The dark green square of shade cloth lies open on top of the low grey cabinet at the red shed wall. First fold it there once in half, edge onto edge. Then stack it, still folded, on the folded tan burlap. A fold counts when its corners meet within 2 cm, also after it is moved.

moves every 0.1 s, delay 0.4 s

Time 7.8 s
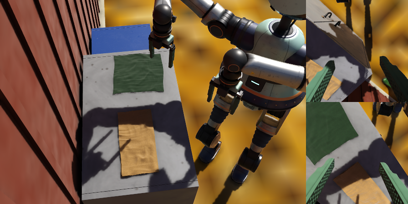C555 R508736464499600500582500442080e514687534 L559728403500600501582500443080e628679391

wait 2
R499501502500502500500
R497502504501504501500
R496504507501507502500e504498505
R495505510501510502500e506497507
R494506512501513503500e506499509
R492508514501515503500e507499510
R491509517501517503500e508500512
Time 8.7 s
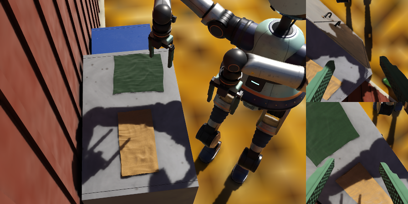C555 R507736465498600500579502439080e514688535 L559728403500600501582500443080e628679391

R492510520501519503500e509501514
R493512521501521503500e509502515
R493514523501522503500e510503516
R494515524501523503500e511504517
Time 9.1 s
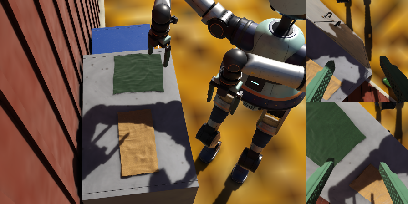C555 R504740471495600502565505424080e517687539 L559728403500600501582500443080e628680391

R496516524500524502500
R498517523499524502500e511508517
R500519522499523501500e511510517
R503520520498523500500e511511516
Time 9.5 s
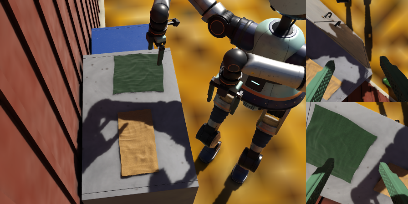C555 R500745480492600505538508408080e520688545 L559728403500600501582500443080e628679391

R505520518498522500500e510512515
R506520515498521500500e508513514
R507520512498519499500e507514512
R509519509498517498500e506514511
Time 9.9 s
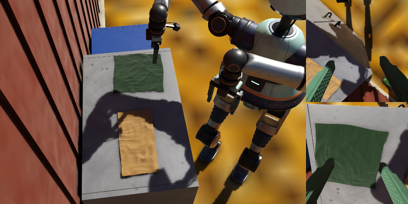C555 R500752488492599506507507400080e525692553 L559728403500600501582500443080e628680391

R509518507498515498500e506514511
R509516505498513498500e504513508
R509514503498512498500e504512507
R508511501498510498500e503509505
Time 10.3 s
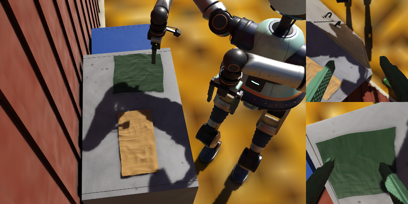C555 R502762496495600504473503404080e529697559 L559728403500600501582500443080e628679391

R506509501498507498500e503508504
R504506501499504499500e502506503
R502503500500503499500e501502503
R501501500e500501502
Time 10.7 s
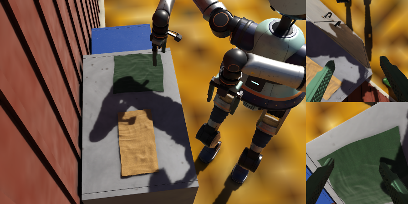C555 R506768497498600501455501411080e531703563 L559728403500600501582500443080e628679391

R501501500500500500500
R500500500
hold
hold
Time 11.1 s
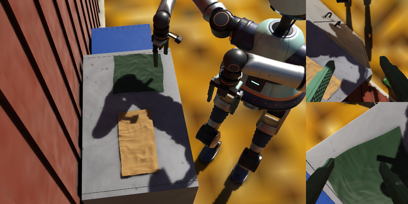C555 R508770498500600500449500414080e532705564 L559728403500600501582500443080e628680391

hold
R501503500500513500460
R501506501500526500460
R501508501500531500460
R502509501500532500460
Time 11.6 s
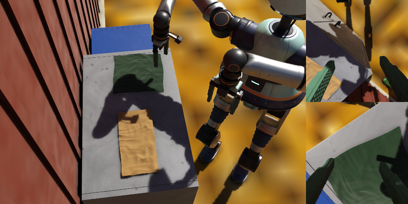C555 R508771498500600500449500414080e532705564 L559728403500600501582500443080e628679391

R502511501500533500500
R502513501500533500500
R501517501500532500500e498501499
R501521501501530500500
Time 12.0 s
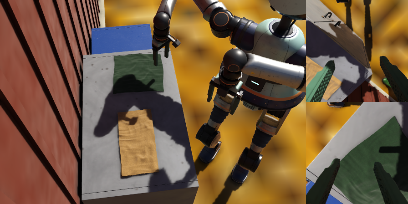C555 R508773498500600500426500433056e533704564 L559728403500600501582500443080e628679391

R501522501500522500500
R501521501500512500500
R500518500
R500515500500501501500
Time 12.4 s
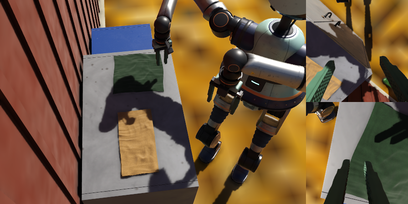C555 R509779498500600500403500475025e532703564 L559728403500600501582500443080e628679391

R500513500
R501512500500500500500
R500508500
hold
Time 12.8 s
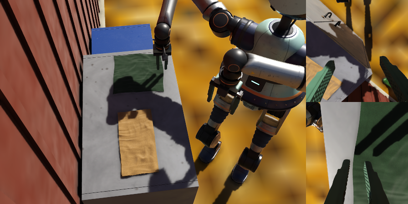C555 R509788498501600500400501497025e530703562 L559728404500600501582500443080e628679391

hold
R500503500
R500505500
R500506500
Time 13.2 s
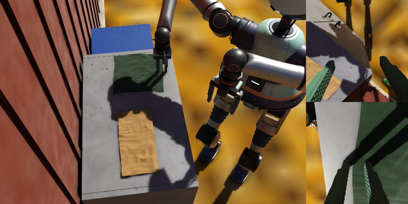C555 R509792498500600500400500497025e528704561 L559728403500600501582500443080e628679391

hold
hold
R500505500500500499475
hold
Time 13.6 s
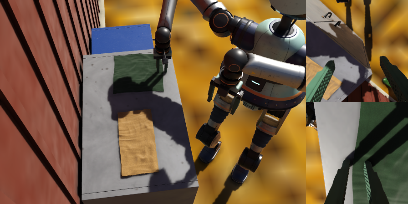C555 R509792498499600500400499497025e528704561 L559728403500600501582500443080e628679391

hold
R502505501
hold
hold
hold
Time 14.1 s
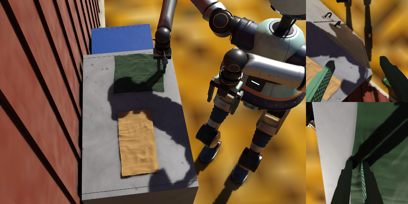C555 R509792498498600500400498497010e528704561 L559728403500600501582500443080e628679390

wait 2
R502504501
R499499501
R495490501
R488482499500499499500
R481480498500498500500
